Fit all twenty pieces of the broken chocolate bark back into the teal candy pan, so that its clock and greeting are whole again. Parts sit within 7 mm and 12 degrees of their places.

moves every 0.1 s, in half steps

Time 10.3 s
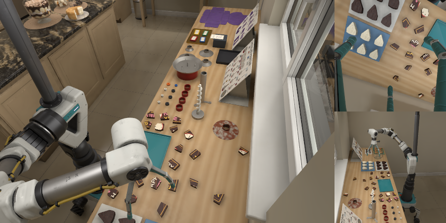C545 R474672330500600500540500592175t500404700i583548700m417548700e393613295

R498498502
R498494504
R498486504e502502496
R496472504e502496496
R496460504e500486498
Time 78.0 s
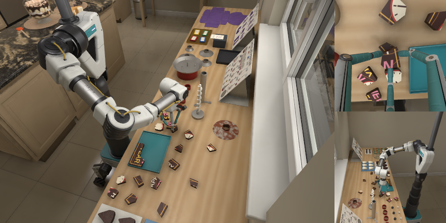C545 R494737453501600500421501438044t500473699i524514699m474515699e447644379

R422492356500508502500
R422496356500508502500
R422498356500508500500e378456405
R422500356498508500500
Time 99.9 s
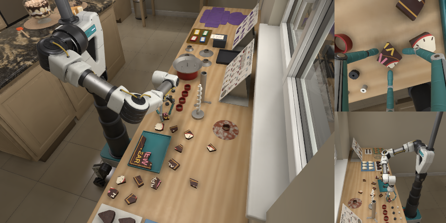C545 R483744482500600500408500462066t500461699i534520699m466520699e461643400

Rt500505500i496498500m504497500
Rt500505500i496498500m504498500
Rt500505500i496498500m505498500
Rt500505500i496498500m505498500
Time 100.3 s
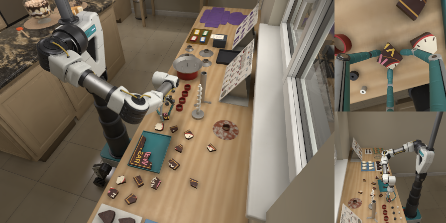C545 R483745482500600500408500462054t500468699i529517699m471517700e461643400

R498494502t500505500i496498500m504498500
R498480502t500501500i499500500m501499500
R498464498500504500500t500504499i494496499m506496499
R493460482500520500500t500505498i493495498m508495498
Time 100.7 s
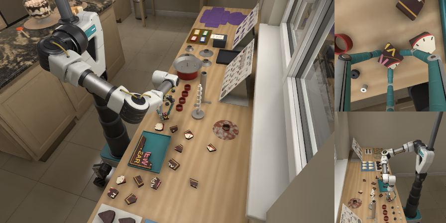C545 R482742482500600500407500462051t500470700i528517700m472517700e461642400

R484466459500540500500t500506499i492495498m509495498
R474474427500568500500t500506499
R465480406500590500500e441494407
R462484392500602500500
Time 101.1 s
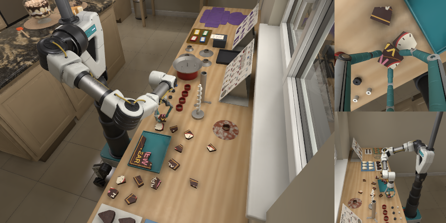C545 R479737471500600501400500496049t500470699i527516699m473516700e455641388

R459488388498606502500
R459492388498608502500
R459498388498608502500
R459500388498608500500
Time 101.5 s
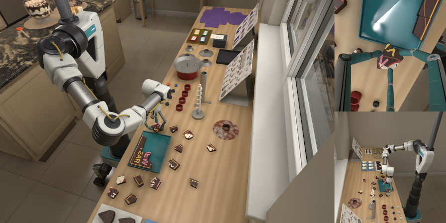C545 R472736451500600500418500557049t500470699i527516699m473516700e440641371

R459502388500608500500e391490418
R459502388498608500500e389484424
R460502392498606500500e390482432
R465502406498592500500e403482448
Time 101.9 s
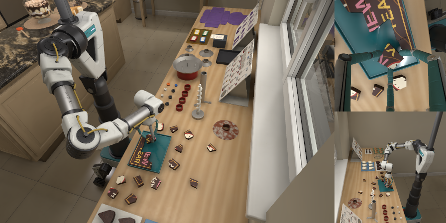C545 R465737431500600500469500595049t500470699i527516699m473516700e421639358

R472502428500572500500
R483502457500544500500
R493500482
hold
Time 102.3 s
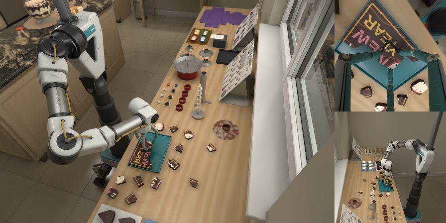C545 R462737421500600500502500600049t500470699i527516699m473516700e411637354

hold
hold
R500504502496502504500i492497498m508495498
R502512502494506508500
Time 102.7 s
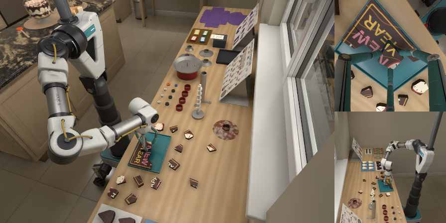C545 R462738421500600500502500600049t500470699i527516699m473516700e412638354

R504518504491506513500
R504518506491504515500
R504514506491500515500
R502506504493500510500
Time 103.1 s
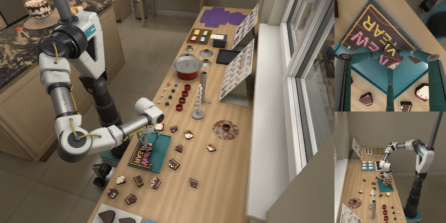C545 R462741421491600495505505600049t500470699i527516699m472516700e418641358

R500500502494500506500
R496498500
R494498498
R494498498
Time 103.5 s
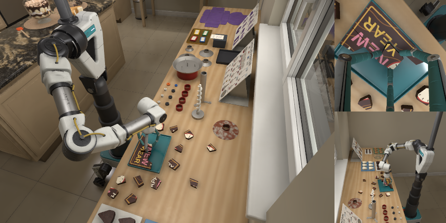C545 R462741421489599493504508600049t500471699i527516699m472516700e420641359

hold
hold
R498498502
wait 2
Rt500502499i496498499m504498499
R498500502t500499500i500500501m500500501
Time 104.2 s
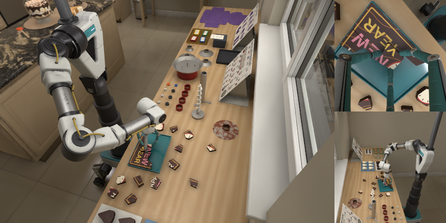C545 R461741420489599493504508600049t500471699i527516699m472516700e419641358

Ri501500500m499500500
Rt500498500i501501500m499501500
R498496502t500498500i502501499m498501499
R498492502t500497500i502502500m498501500
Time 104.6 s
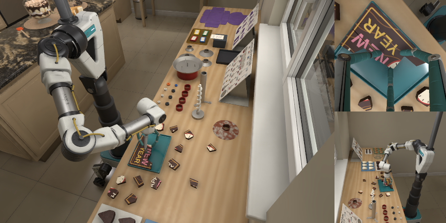C545 R461742420489599493504508600053t500468699i529517699m471518700e419641358

R498484502504500496500t500491500i507504500m493504500
R500478496507500490500t500489500i508504500m493504500
R504478474507508488500t500492500i506503500
R509482445505516490500i503501500
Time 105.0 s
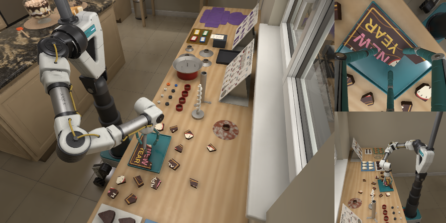C545 R462739419493600496506505600072t500458699i536521699m464522700e415639356

R519488411503528490500m499500500
R527492382503536490500
R532494364504542492500e428458466
R534496360502544494500
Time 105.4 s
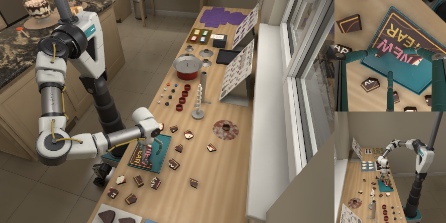C545 R466737401498600499525502597073t500458699i537521699m463522700e403633350

R536500360502544496500
R536504364500542496500
R529508382500536498500
R523510409500530498500
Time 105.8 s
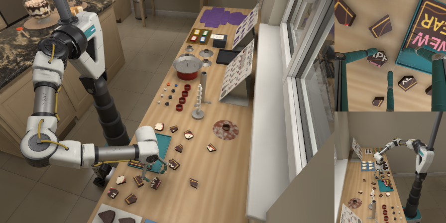C545 R472738380499600500546500589073t500458699i537521699m463522700e397630347

R513508445
hold
hold
hold
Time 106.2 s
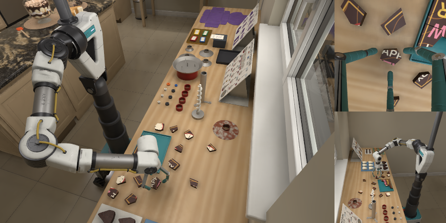C545 R474740370500600501555500584073t500458699i537521699m463522700e396630347

hold
hold
R498510504t500503500i498499500m503498500
R498522504498502500500t500505500i496497500m504497500
R498528504m505497500
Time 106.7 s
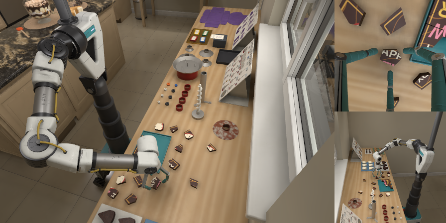C545 R474741370500600500555500584070t500459699i536521699m464521700e397631348

R498522502t500505500i496497500m505497500
Rt500505500i496498500m505498500
R498504502t500505500i496498500m505498500
Rt500505500i496498500m505497500
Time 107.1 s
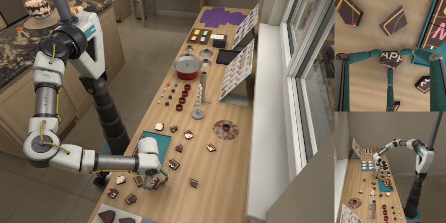C545 R474745370500600500556500583056t500466699i531517699m471517700e398632348

Rt500505500i496498500m505497500
Rt500505500i496498500m505497500
R498494502t500505500i496498500m505497500
R498478502t500501500i498499500m502499499
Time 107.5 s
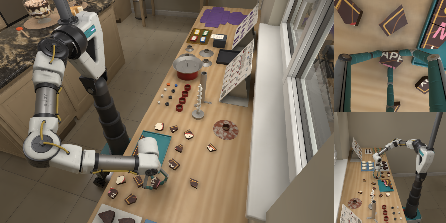C545 R474745370500600500556500583047t500471700i528516700m475515700e398632348

R498462504500496500500t500505499i493496498m507496498
R499460510500478500500i491495498m508496498
R497468520500454500500t500506499
R498476532500424500500m508496498e504488498
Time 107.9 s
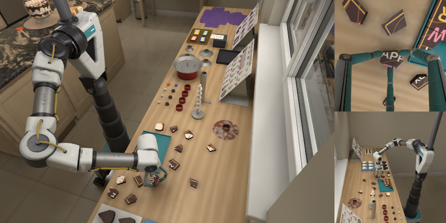C545 R474739371500600500546500589045t500472699i527515700m476514700e397630347

R496480540500402500500e508486498
R495484546500388500500
R493488547500382500500
R493490547500380502500
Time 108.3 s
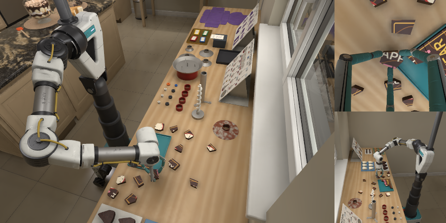C545 R473737378500600500485500599045t500472700i527516700m476514700e398628347

R495492548500380502500
R495494548500380500500
R493496548500380500500
R493496547500380500500e518494503
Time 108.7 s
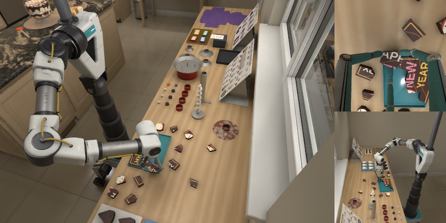C545 R473736386500600500423500564045t500472700i527516700m476514700e401628348

R493498548500380500500
R497498548500380500500
R495500548500382500500
R495500546500382500500
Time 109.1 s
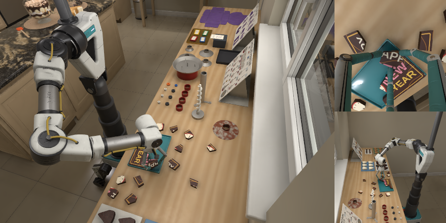C545 R472736394500600500400500498045t500472700i527516700m476514700e405628349

R493500547500380500500
R493502547500380500500i492495498m508497498e522496505
R493502547500384500500
R496500540500400500500
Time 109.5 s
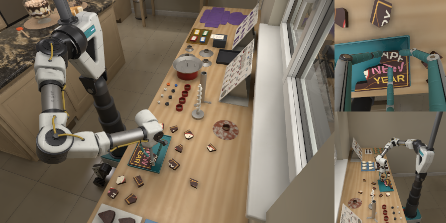C545 R471737402500600500426500433045t500472700i527515700m476514700e409628350

R496500532500420502500
R497500520500450500500
hold
hold
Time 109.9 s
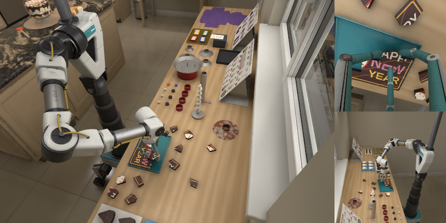C545 R471737406500600500455500411045t500472700i527515700m476514700e412628351

hold
hold
R500504504502506504500
R500512504502510508500
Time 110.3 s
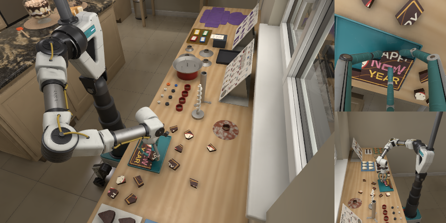C545 R471738406499600500454500411045t500472700i527515700m476514700e412628351

R502520504503508514500
R506520504501504516500
R506514504501502516500
R504508502499500514500
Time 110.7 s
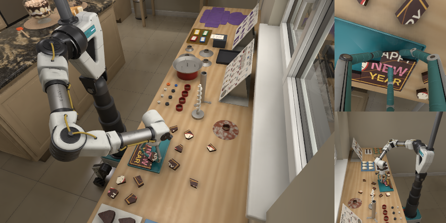C545 R471741406491600502452497412045t500472700i527515700m476514700e416631353

R498502502
R496500500
R494498500
hold
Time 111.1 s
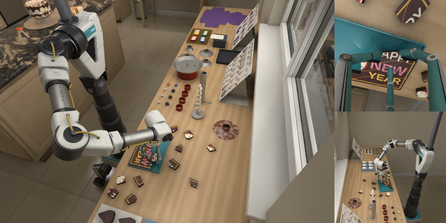C545 R470742406487599501452495412045t500472700i527515700m476514700e418631354

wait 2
R498498502t500504499i493497499m505498499
Rt500501500i498499500m502499500
R498500502t500499500i501500500m499500500
R498498502t500499500i501501500m499501500
R498496502t500498500i501501500m498501500
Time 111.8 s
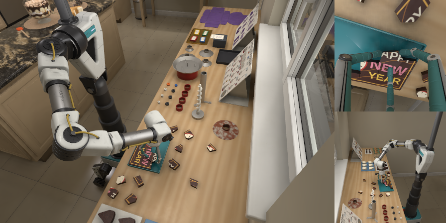C545 R470742406487599501452495412048t500471700i529516700m475515700e418631354

R498490502t500498500i502501500m498502500
R498482502500500494500t500494500i505503500m494503500
R500476502499500488500t500489500i509505500m490505500
R522476493499498486500t500489500i508505500m490505500
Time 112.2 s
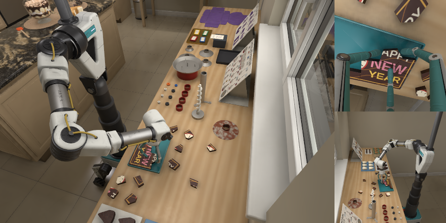C545 R470740406490599501452496412060t500464700i534519700m470518700e416630353

R553478479499498484500i504503500
R596486464499494486500e527490508
R621494453499492488500i499500500
R620506455500492492500
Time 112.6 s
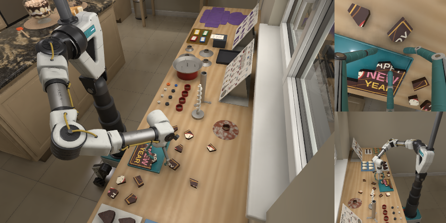C545 R484738400498600501454500411073t500457700i538522700m463521700e419628354

R598512462498494496500
R559510477
hold
hold
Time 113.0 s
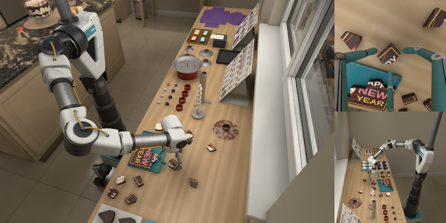C545 R497740395499600500457500410073t500457700i537522700m463521700e426630357

R498498502500500498500
hold
R498500502t500503500i497498500m503498500
R500510502t500505500i495497500m505497500
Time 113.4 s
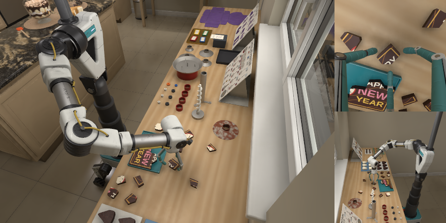C545 R497740395500600500457500410073t500457700i537521700m463521700e426630357

R500522502t500505500
R500526502t500505500i495497500m505497500
R498522504t500505500i495497500m505497500
R498512502t500505500i495497500m505497500
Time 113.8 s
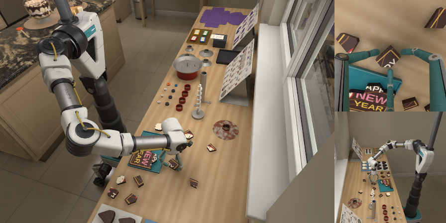C545 R498744395500600500457500410057t500465700i531518700m470517700e426632358

Rt500505500i495497500m505497500
Rt500506500i495497500m505497500
Rt500506500i495497500m505497500
Rt500501500i495497500m501499500
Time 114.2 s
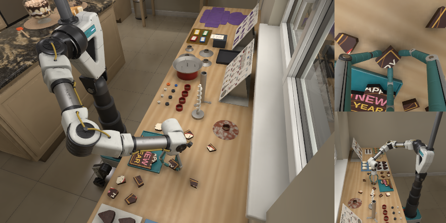C545 R498745395500600500457500410047t500470700i526515700m474515700e426633358

R500494502t500504499i494497498m506497498
R498480502t500506498i492495497m509495497
R496462502500504500500t500507498i493496497
R482456501500520500500
